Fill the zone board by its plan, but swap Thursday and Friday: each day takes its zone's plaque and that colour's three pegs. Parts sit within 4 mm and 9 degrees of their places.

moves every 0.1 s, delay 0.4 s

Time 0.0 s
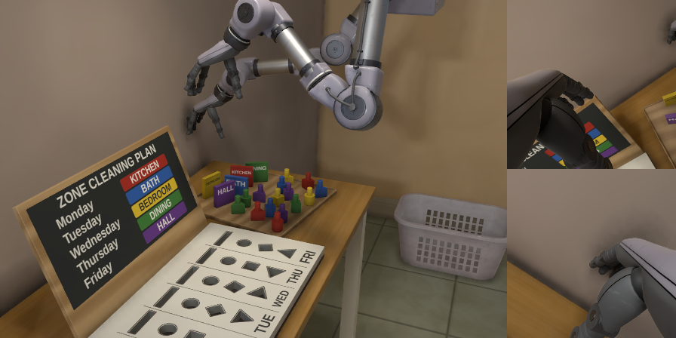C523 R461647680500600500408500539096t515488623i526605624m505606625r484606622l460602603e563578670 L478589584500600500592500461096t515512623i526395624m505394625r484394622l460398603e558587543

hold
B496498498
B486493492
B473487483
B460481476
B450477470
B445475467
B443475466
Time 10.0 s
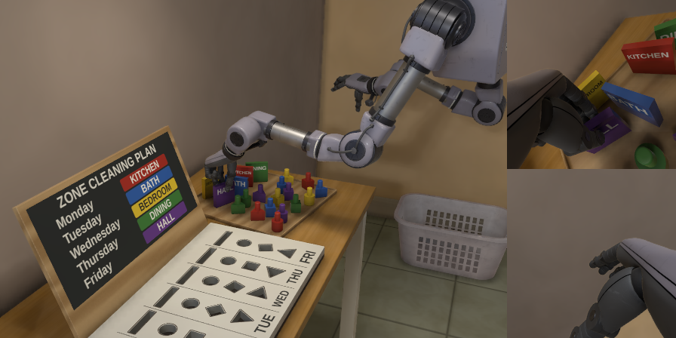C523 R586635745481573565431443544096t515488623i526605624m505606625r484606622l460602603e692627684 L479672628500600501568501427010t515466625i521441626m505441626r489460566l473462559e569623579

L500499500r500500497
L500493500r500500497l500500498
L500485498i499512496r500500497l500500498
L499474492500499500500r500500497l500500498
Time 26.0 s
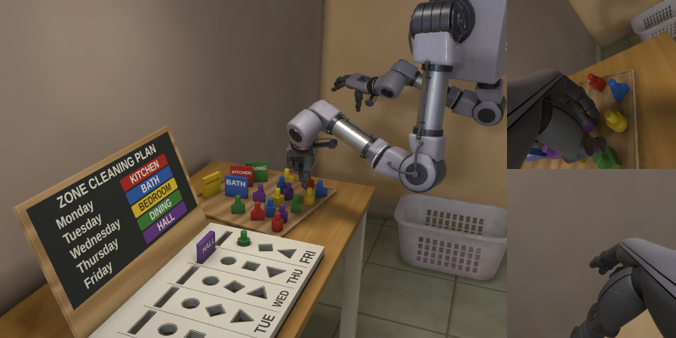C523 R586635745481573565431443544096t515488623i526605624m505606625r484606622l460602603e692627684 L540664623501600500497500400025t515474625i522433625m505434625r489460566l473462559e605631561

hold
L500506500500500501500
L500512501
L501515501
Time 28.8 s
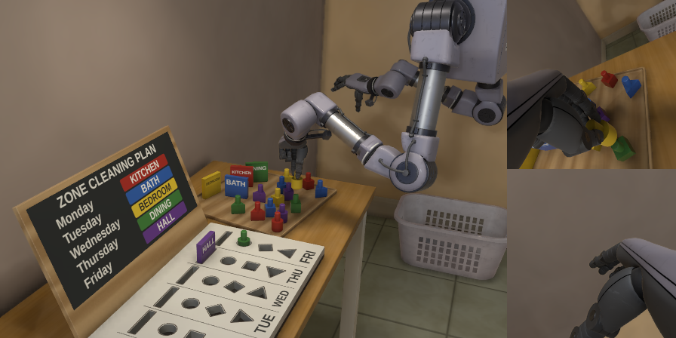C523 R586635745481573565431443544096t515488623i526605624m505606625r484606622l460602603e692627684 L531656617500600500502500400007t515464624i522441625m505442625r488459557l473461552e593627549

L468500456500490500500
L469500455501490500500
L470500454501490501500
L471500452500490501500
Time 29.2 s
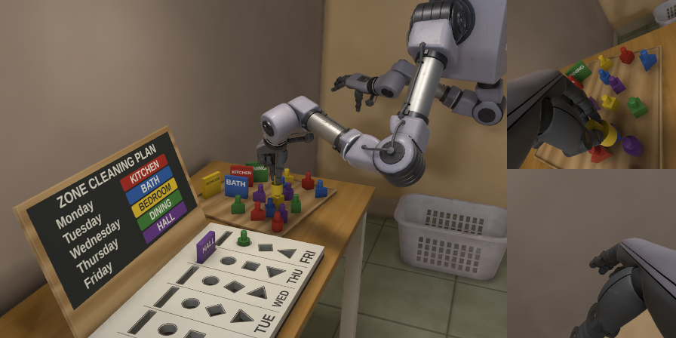C523 R586635745481573565431443544096t515488623i526605624m505606625r484606622l460602603e692627684 L515654599500600501513501401007t515464624i522441625m505442625r488458556l472460551e577608522

L474500452500490500500
L475500452501490500500
L476500451501490500500
L477500451500490500500
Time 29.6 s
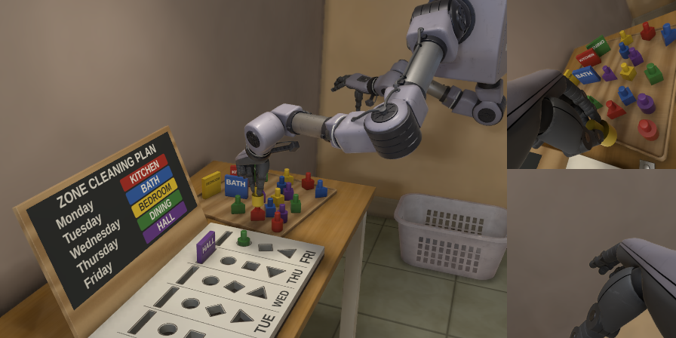C523 R586635745481573565431443544096t515488623i526605624m505606625r484606622l460602603e692627684 L502654580500600502527502404007t515464624i522441625m505442625r488458556l472460551e569585507

L480500451500491500500
L482501450500492500500
L482502449500492500500
L483505448500493500500
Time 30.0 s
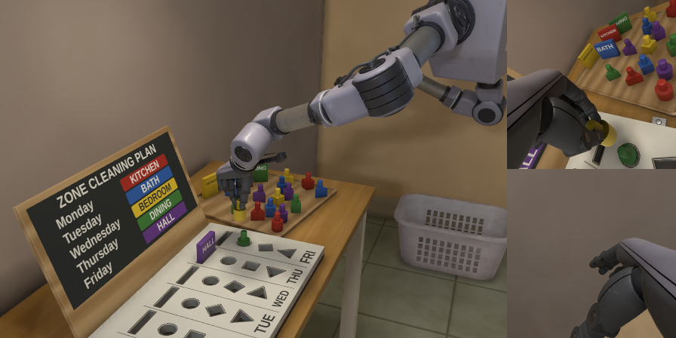C523 R586635745481573565431443544096t515488623i526605624m505606625r484606622l460602603e692627684 L491654560500600503541503409007t515464624i522441625m505442625r488458556l472460551e561563503

L486510449500493500500
L488516451500494500500
L491521462500496500500
L495525473500497500500
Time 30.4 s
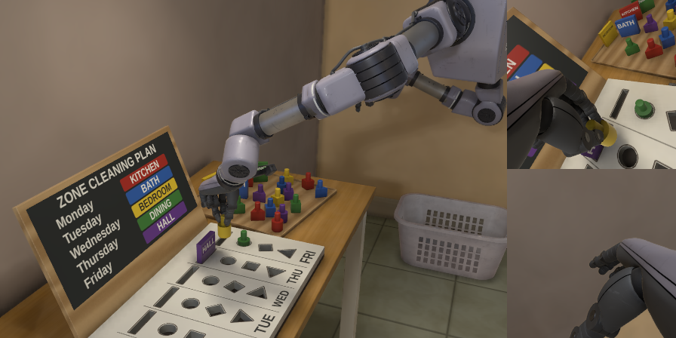C523 R586635745481573565431443544096t515488623i526605624m505606625r484606622l460602603e692627684 L483654539499600503552503415007t515464624i522441625m505442625r488458556l472460551e558559504

L498523486
L499518495499499500500
L499509499
hold
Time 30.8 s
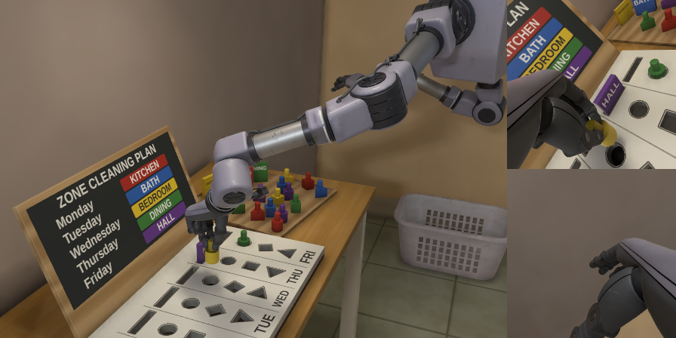C523 R586635745481573565431443544096t515488623i526605624m505606625r484606622l460602603e692627684 L478660519499600504559504419007t515464624i522441625m505442625r488458556l472460551e561575507

hold
hold
hold
hold
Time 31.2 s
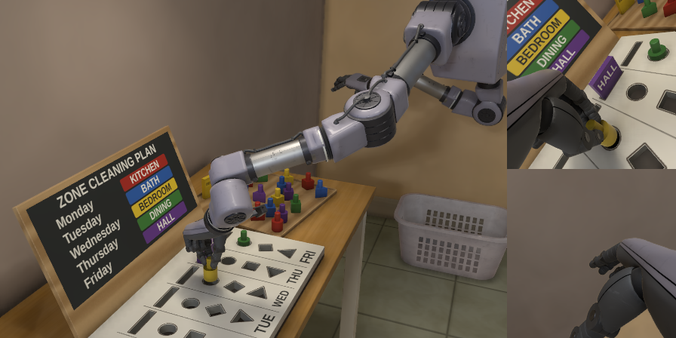C523 R586635745481573565431443544096t515488623i526605624m505606625r484606622l460602603e692627684 L477668515499600504560504420007t515464624i522441625m505442625r488458556l472460551e559584513

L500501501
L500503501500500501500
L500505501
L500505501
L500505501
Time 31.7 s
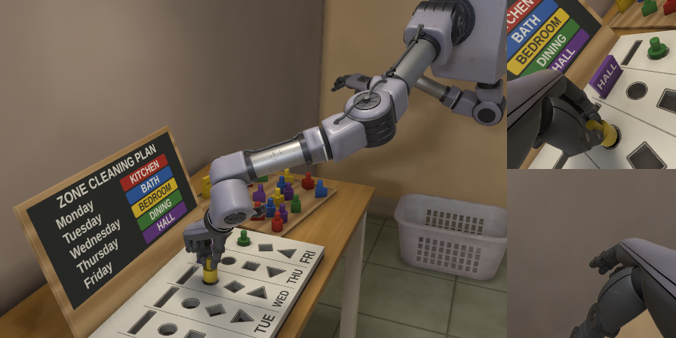C523 R586635745481573565431443544096t515488623i526605624m505606625r484606622l460602603e692627684 L477668515499600503560503420007t515464624i522441625m505442625r488458556l472460551e559584513

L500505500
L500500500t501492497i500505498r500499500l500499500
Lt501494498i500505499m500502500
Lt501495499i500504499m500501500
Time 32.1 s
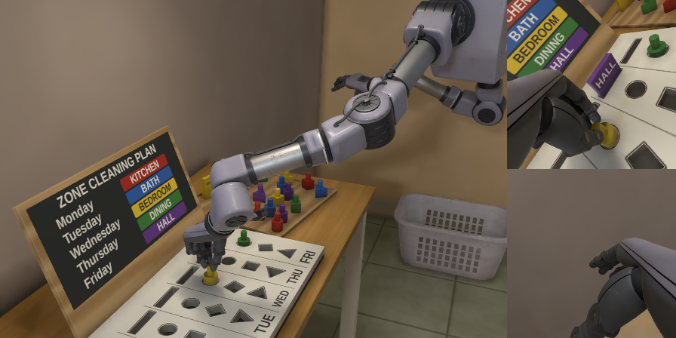C523 R586635745481573565431443544096t515488623i526605624m505606625r484606622l460602603e692627684 L477669516498600503560504420000t516456622i521446624m505448623r488458556l472460551e559585514

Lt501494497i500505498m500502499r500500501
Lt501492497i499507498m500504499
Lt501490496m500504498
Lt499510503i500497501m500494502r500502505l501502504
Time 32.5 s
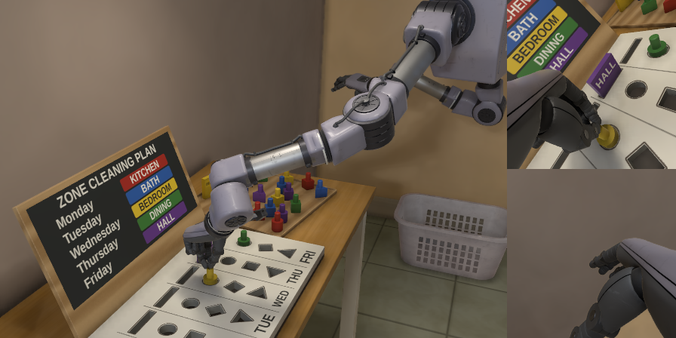C523 R586635745481573565431443544096t515488623i526605624m505606625r484606622l460602603e692627684 L477669516498600503560504420000t516454621i521445624m505448623r488457556l472460551e559585514

Lt499513503i501493501m500490502r501504508l501504507
Lt499516503i501490501m500487502
Lt499518502i501490500m500489501r500501505l500500505
Lt500510501l500499502
Lt500504500
hold
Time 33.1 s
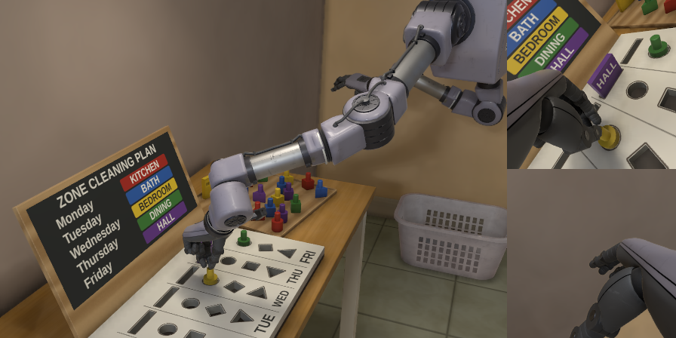C523 R586635745481573565431443544096t515488623i526605624m505606625r484606622l460602603e692627684 L477669516498600503560504420005t515461623i521441625m505442625r489460563l473463556e559585514

L500495500
L500489500
L502487509
L505489523500501500500
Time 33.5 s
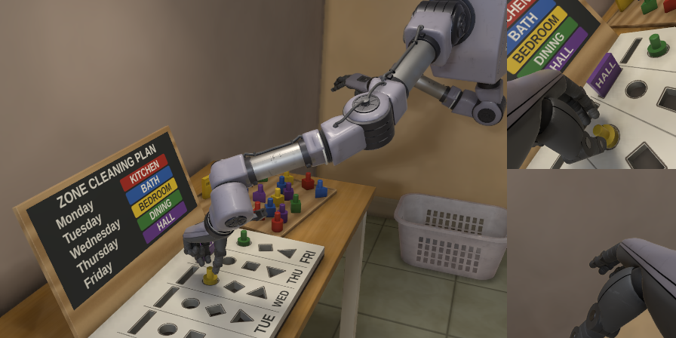C523 R586635745481573565431443544096t515488623i526605624m505606625r484606622l460602603e692627684 L477669516498600503560504420026t515474625i522433625m505433625r489460566l473462559e559585514

L510493539500502500500
L512496549500503500500
L513498553501503500500
L513499553501503500500
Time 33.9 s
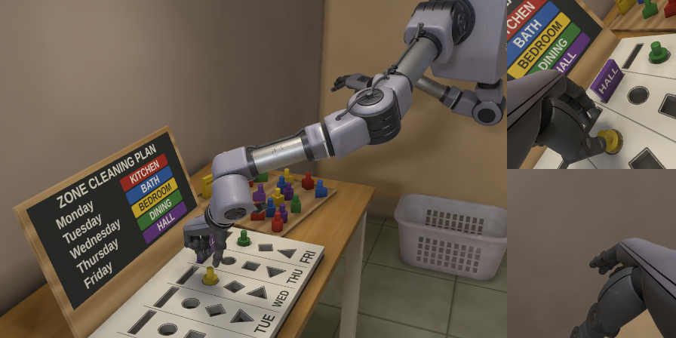C523 R586635745481573565431443544096t515488623i526605624m505606625r484606622l460602603e692627684 L477665518498600503560504420026t515474624i522433625m505433625r489460566l473462559e560581511

L514499554500503499500
L514500554500503499500
L513500553500504500500
L513500555500504500500
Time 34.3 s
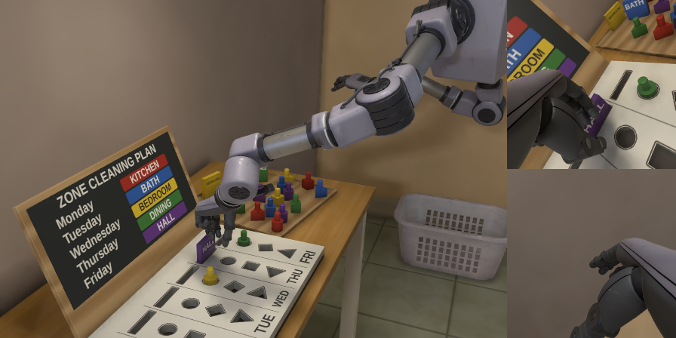C523 R586635745481573565431443544096t515488623i526605624m505606625r484606622l460602603e692627684 L482664538498600503557504418026t515474624i522433625m505433625r489460566l473462559e564575505

L512500553499504500500
L512500552499504500500
L513500554500504500500
L513501554500504500500
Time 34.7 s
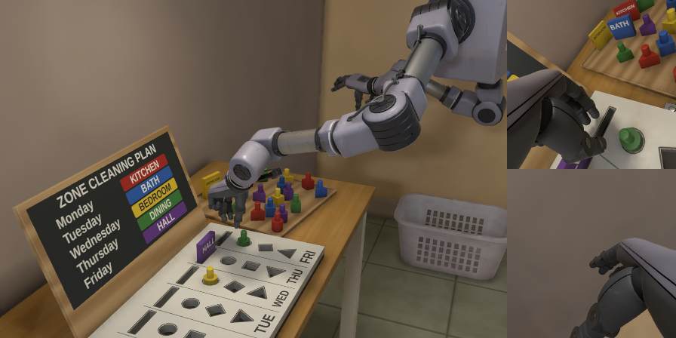C523 R586635745481573565431443544096t515488623i526605624m505606625r484606622l460602603e692627684 L488663561499600502552503415026t515474624i522433625m505433625r489460566l473462559e568583507

L513501554499505500500
L513500553499504500500
L513500553500504500500
L513501553500504500500
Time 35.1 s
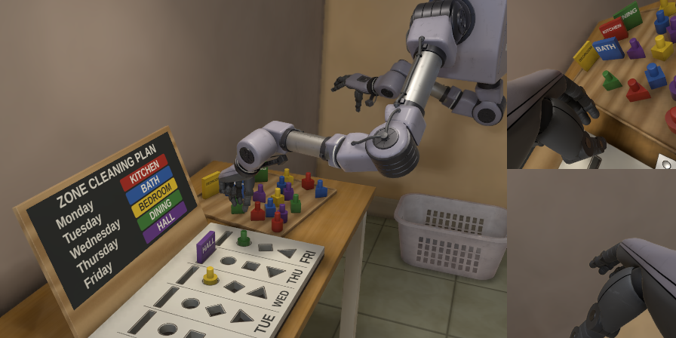C523 R586635745481573565431443544096t515488623i526605624m505606625r484606622l460602603e692627684 L494663583500600502548502412026t515474624i522433625m505433625r489460566l473462559e573602518

L513501553499503500500
L513502553499503500500
L512503549
L510503542500502500500
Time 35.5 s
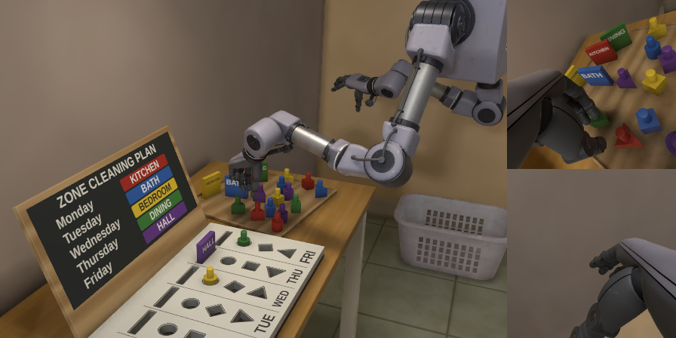C523 R586635745481573565431443544096t515488623i526605624m505606625r484606622l460602603e692627684 L499663605500600501542501409026t515474624i522433625m505433625r489460566l473462559e577619540

L508504530
L505505519500501500500
L502504509
L501502503
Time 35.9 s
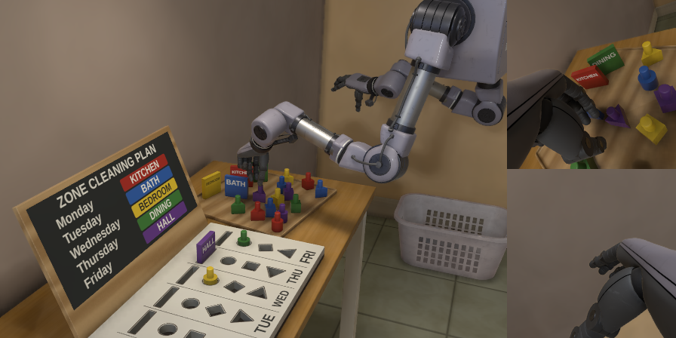C523 R586635745481573565431443544096t515488623i526605624m505606625r484606622l460602603e692627684 L504664627500600500539500408026t515474624i522433625m505433625r489460566l473462559e582628566

hold
hold
L500506499
L500511500500500499500
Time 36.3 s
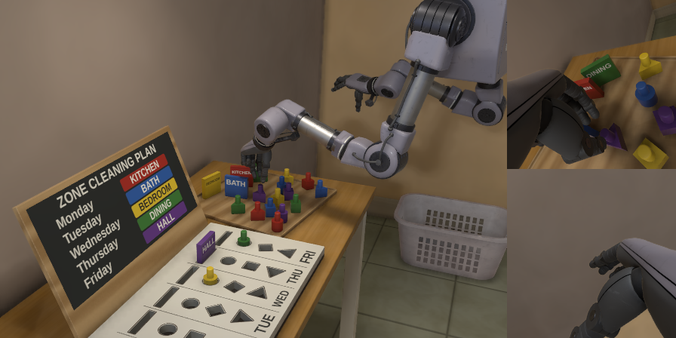C523 R586635745481573565431443544096t515488623i526605624m505606625r484606622l460602603e692627684 L506666634500600500538500407026t515474624i522433625m505433625r489460566l473462559e585629577

L501515500
L500514500t500497500i500501500m500502500
L501513500t500494500i500504500m500505500
L500510500t500494500
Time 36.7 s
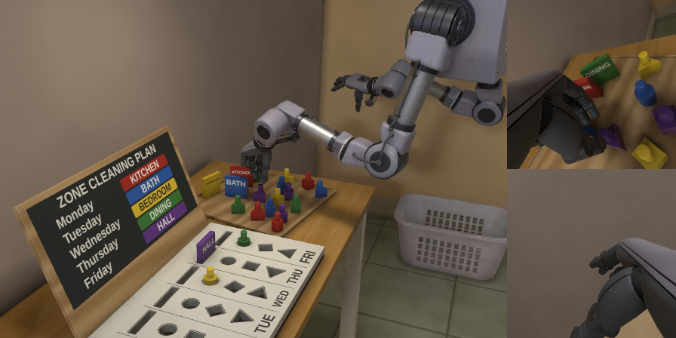C523 R586635745481573565431443544096t515488623i526605624m505606625r484606622l460602603e692627684 L506668634500600500538500407026t515474624i522433625m505433625r489460566l473462559e585629577

L500507500t500495500i500504500m500505500
Lt500495500i500504500m500505500
L500501500t500496500i500504500m500505500
Lt500495500i500504500m500505500
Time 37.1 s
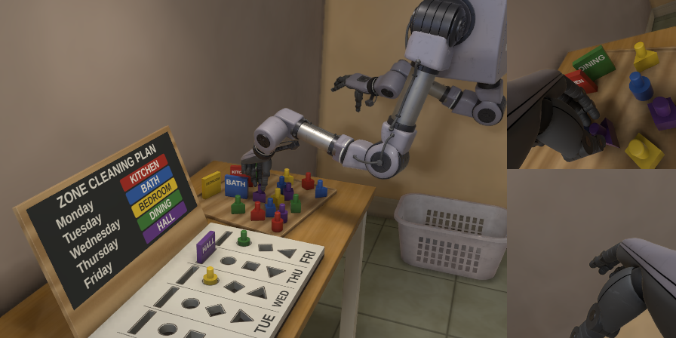C523 R586635745481573565431443544096t515488623i526605624m505606625r484606622l460602603e692627684 L506673634501600500538500407019t515470624i522435625m505436625r489460566l473462559e586629577

Lt500500499i500504500m500500499
Lt501494498i500501499m500503498
Lt501486495i500504498m500506497r500499498l500500498
Lt502480493i500507497m500509496r500500497
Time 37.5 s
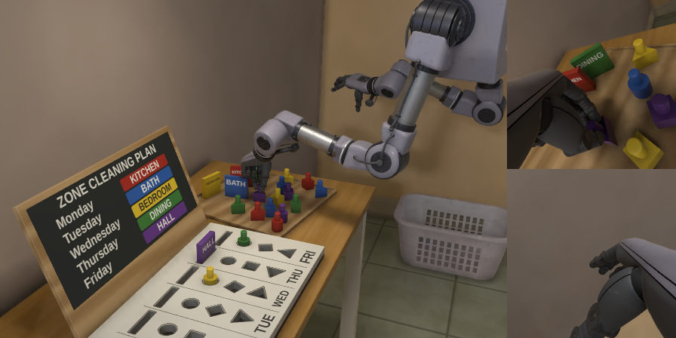C523 R586635745481573565431443544096t515488623i526605624m505606625r484606622l460602603e692627684 L506674634500600500538500407011t515466625i522439625m505441626r489460566l473462559e586629577

Lt501485495i500506498m500507497l500500497
Lt501487496r500500497
Lr500500497l500500498
L501500501l500500498
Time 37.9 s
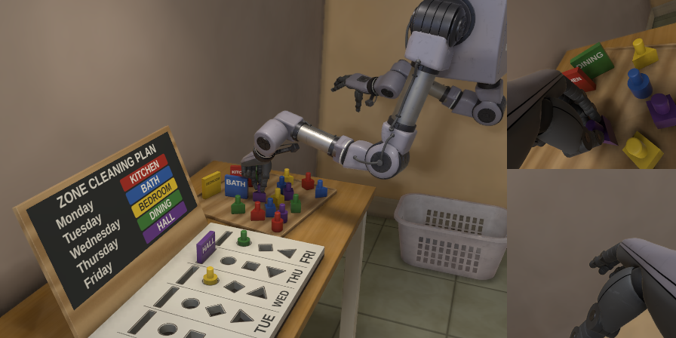C523 R586635745481573565431443544096t515488623i526605624m505606625r484606622l460602603e692627684 L506675634500600500538500407009t515464624i522440625m505442625r489460565l473462558e586630577

Lr500500497l500500498
hold
Lr500499497l500499498
hold
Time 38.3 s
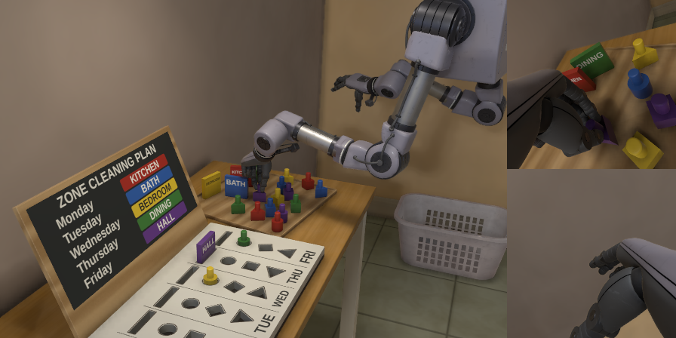C523 R586635745481573565431443544096t515488623i526605624m505606625r484606622l460602603e692627684 L506675634500600500538500407008t515464624i522440625m505441625r489460561l473462556e586630577

L500496500
L500489499i499507498r500499499l500499498
L500478494500501500500
L500466486500503500500
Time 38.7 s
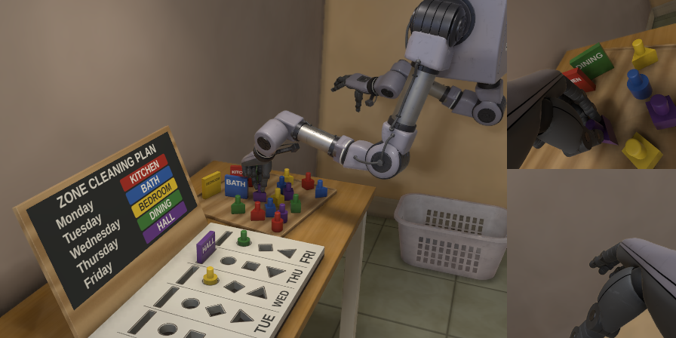C523 R586635745481573565431443544096t515488623i526605624m505606625r484606622l460602603e692627684 L506675634500600500538500407008t515464624i522440625m505441625r488460558l473462553e586630577

L501463474500506500500t501486495m500508497r500499499l500499499
L501467460500510500500t501484494i499508497m500509496
L502476450500513500500t502482493i499509497m500510496r500499499l500499500
L503483445501515499500t502481493
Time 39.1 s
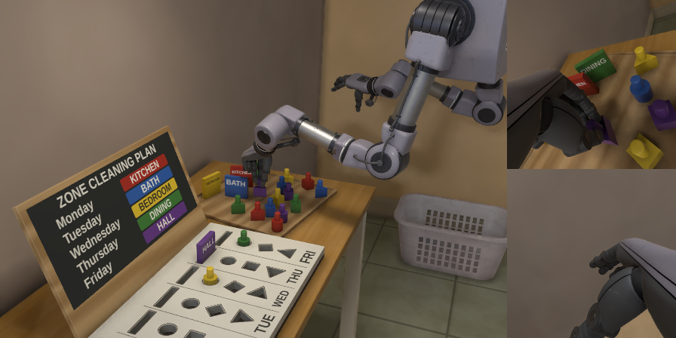C523 R586635745481573565431443544096t515488623i526605624m505606625r484606622l460602603e692627684 L507668633500600500537500407008t515464624i522440625m505442625r488458557l472461551e586629576

L504489444501516499500
L503494445501518499500
L503497445501519499500
L502499447501519499500
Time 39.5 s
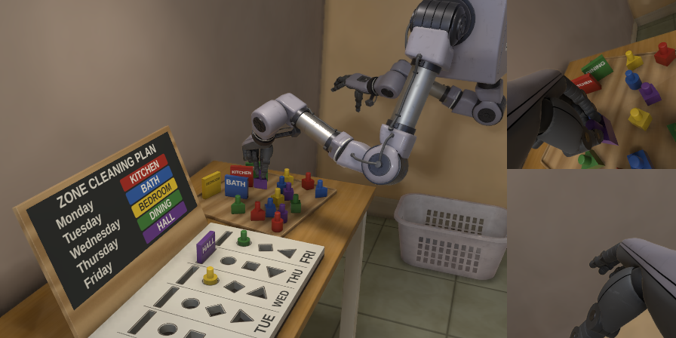C523 R586635745481573565431443544096t515488623i526605624m505606625r484606622l460602603e692627684 L507656616499600500523500403007t515464624i522440625m505442625r488457556l472460551e579626556

L502500449501520499500
L501500452501520499500
L501500453501519499500
L502500452501519499500
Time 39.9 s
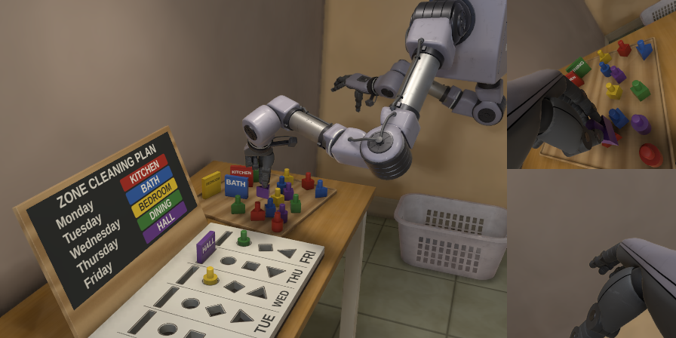C523 R586635745481573565431443544096t515488623i526605624m505606625r484606622l460602603e692627684 L509653593500600501497501400007t515464624i522440625m505442625r488457556l472460551e571605523

L503500450501519499500
L503500447500520499500
L503501446500519499500
L503504444500518499500
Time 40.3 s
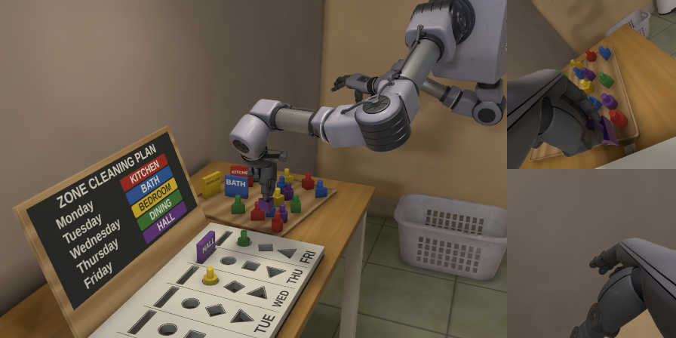C523 R586635745481573565431443544096t515488623i526605624m505606625r484606622l460602603e692627684 L510654573501600502469503405007t515464624i522440625m505442625r488457556l472460551e565585510

L503508444500517499500
L503512446500515499500
L503518452500512500500
L503525463499509500500
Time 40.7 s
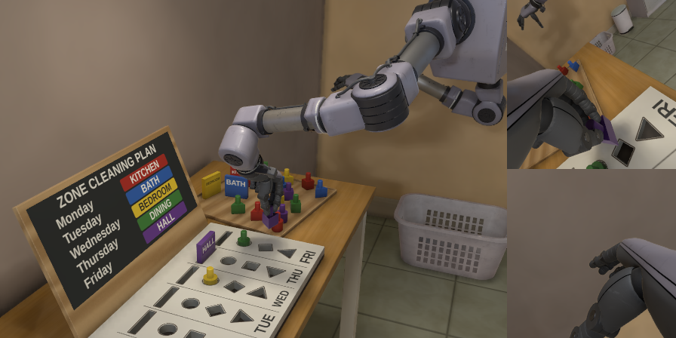C523 R586635745481573565431443544096t515488623i526605624m505606625r484606622l460602603e692627684 L511654551503600503444504417007t515464624i522440625m505442625r488457556l472460551e561573506

L502526478499506500500
L501522491
L500514498
L500507500
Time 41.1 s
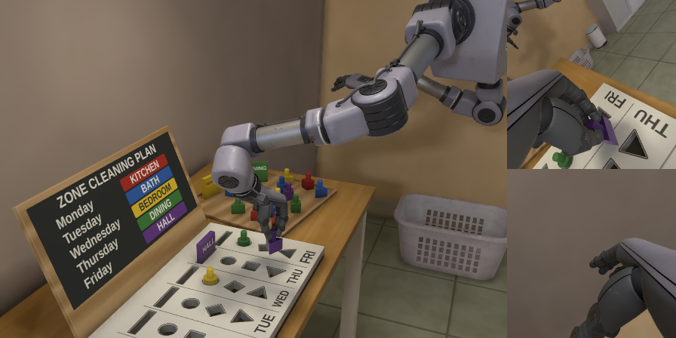C523 R586635745481573565431443544096t515488623i526605624m505606625r484606622l460602603e692627684 L512660529503600504429505430007t515464624i522440625m505442625r488457556l472460551e562576507

L500502500499500500500
hold
hold
L500501500
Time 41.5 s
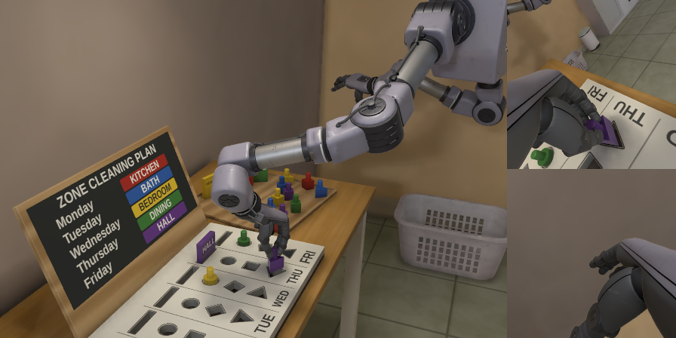C523 R586635745481573565431443544096t515488623i526605624m505606625r484606622l460602603e692627684 L513667525504600503426505433007t515464624i522440625m505442625r488457556l472460551e562586512

L501503499502499501500
L502505499
L501506499
L500505500501500500500
L500505500t503484494i499514495
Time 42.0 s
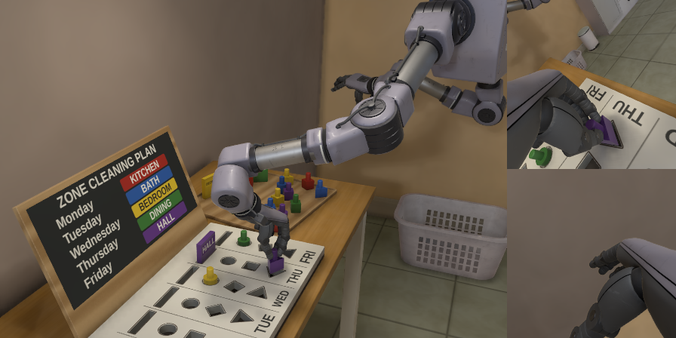C523 R586635745481573565431443544096t515488623i526605624m505606625r484606622l460602603e692627684 L513668525504600503426505432007t515464624i522440625m505442625r488457556l472460551e562587512

L500505499t502490496i500505498m500504498
L500505500t500509504i500496502m500495503r500503510l501503509
L500505500t500505504i500500502
L500500500t500504503r500502509
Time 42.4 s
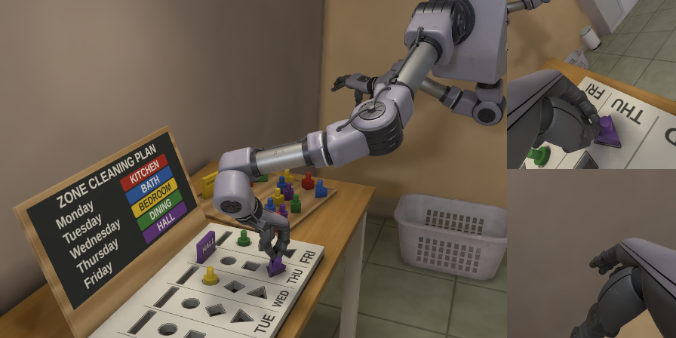C523 R586635745481573565431443544096t515488623i526605624m505606625r484606622l460602603e692627684 L513670525503600505427506432000t515454621i521444624m505448623r488457556l472460551e563588513

Lt500503502i500505500
L502500498t500503501m500501500
L501501499t501497499i500504498m500504498r500500499l500500499
Lt502491497i500506497m500507497r500500497l500500497
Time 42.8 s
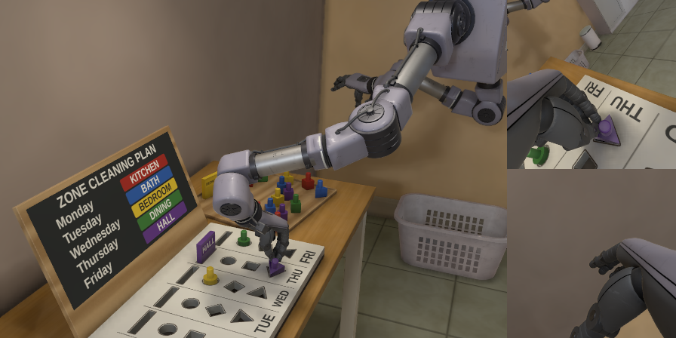C523 R586635745481573565431443544096t515488623i526605624m505606625r484606622l460602603e692627684 L512671525503600506427506432000t515453622i521442626m505444625r489460564l473463559e562590515

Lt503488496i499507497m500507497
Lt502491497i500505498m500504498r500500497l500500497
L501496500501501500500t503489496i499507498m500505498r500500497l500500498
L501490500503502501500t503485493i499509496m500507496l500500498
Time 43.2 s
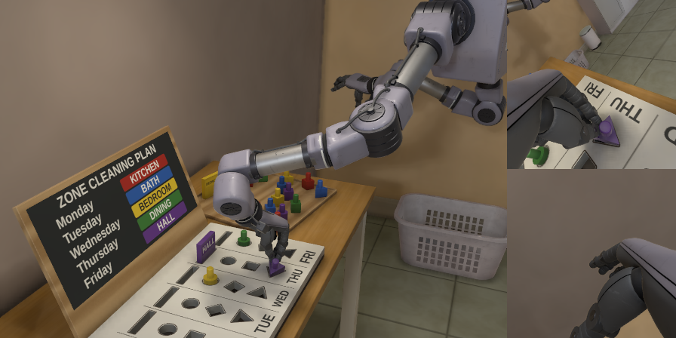C523 R586635745481573565431443544096t515488623i526605624m505606625r484606622l460602603e692627684 L513671525503600505427506432000t514455623i521446625m505445625r489460566l473463559e562589514

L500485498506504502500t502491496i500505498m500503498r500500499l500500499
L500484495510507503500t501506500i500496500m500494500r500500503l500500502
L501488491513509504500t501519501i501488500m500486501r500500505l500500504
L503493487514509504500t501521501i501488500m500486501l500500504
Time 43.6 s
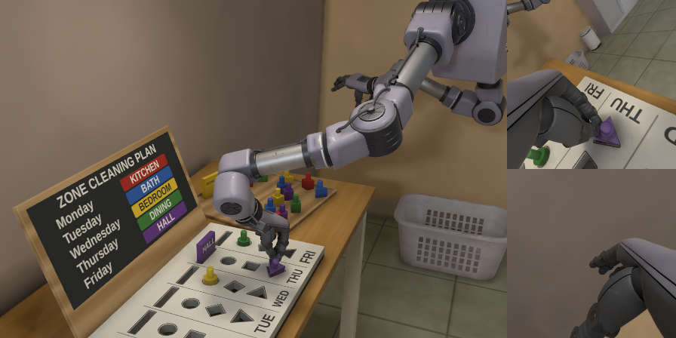C523 R586635745481573565431443544096t515488623i526605624m505606625r484606622l460602603e692627684 L513670525503600506426506433000t514454623i521446625m505447624r489460562l473463556e562589514

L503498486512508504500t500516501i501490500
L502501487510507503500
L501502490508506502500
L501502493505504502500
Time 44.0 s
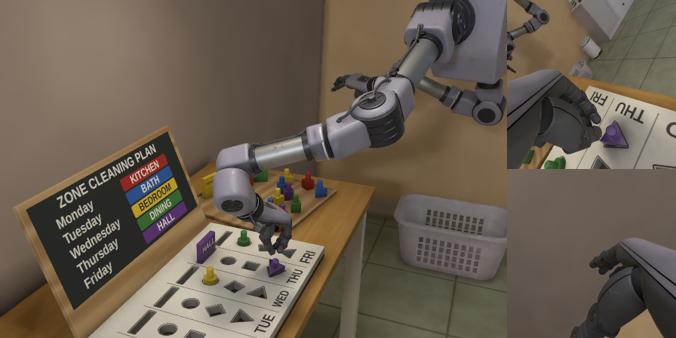C523 R586635745481573565431443544096t515488623i526605624m505606625r484606622l460602603e692627684 L513664523499598521419512442010t515463623i522439625m505438625r489460565l473463558e562583510

L501502496502502501500
hold
hold
hold
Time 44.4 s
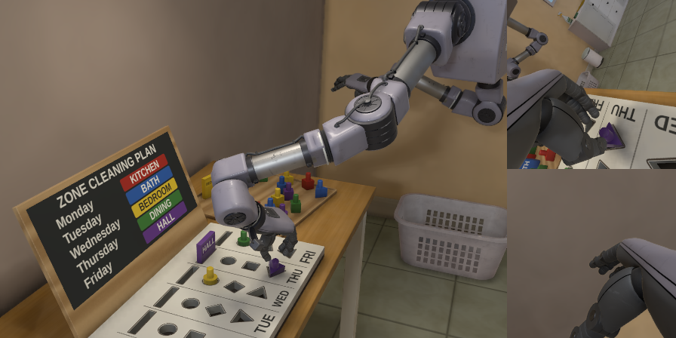C523 R586635745481573565431443544096t515488623i526605624m505606625r484606622l460602603e692627684 L514664518498594535414516452028t515475624i522432625m505432625r489460566l473463559e560585513

L500504501500500500500
L499508503501500500500
L499511505
L500511506t500499500i500501500m500502500
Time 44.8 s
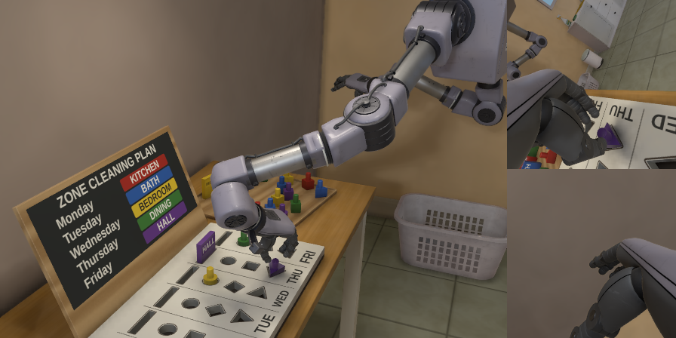C523 R586635745481573565431443544096t515488623i526605624m505606625r484606622l460602603e692627684 L514664518497593536413516453028t515475624i522432625m505432625r489460566l473463559e559586514

L500510505t500495500i500504500m500505500
L500509503
L499507503i500504500m500505500
L500505502t500497500i500504500m500505500
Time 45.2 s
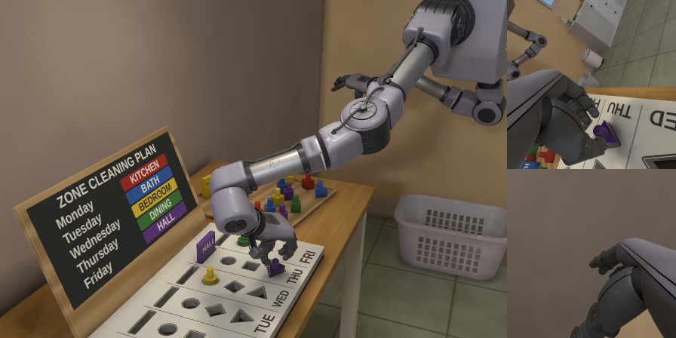C523 R586635745481573565431443544096t515488623i526605624m505606625r484606622l460602603e692627684 L514668519497593537413516453028t515475624i522432625m505432625r489460566l473463559e558589517

Lt500497500i500504500m500505500
Lt500497500i500504500m500505500
Lt500497500i500504500m500505500
Lt500499500i500504500m500501500
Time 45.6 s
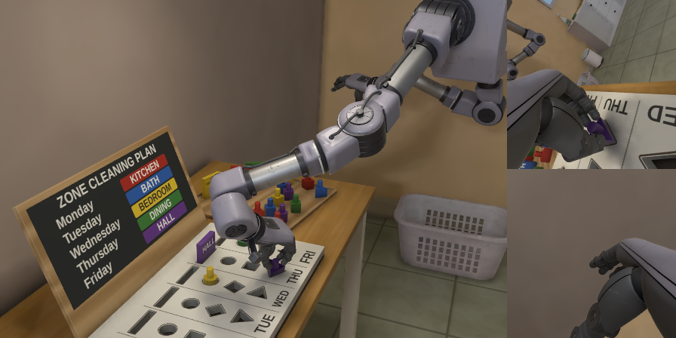C523 R586635745481573565431443544096t515488623i526605624m505606625r484606622l460602603e692627684 L514671521498593537413516453018t515470624i522436625m505437625r489460566l473463559e557592520

Lt500501500i500504500
Li500505500
Lt501492498i500502499m500505498
Lt501485496i500504498m500508497r500500497l500500498
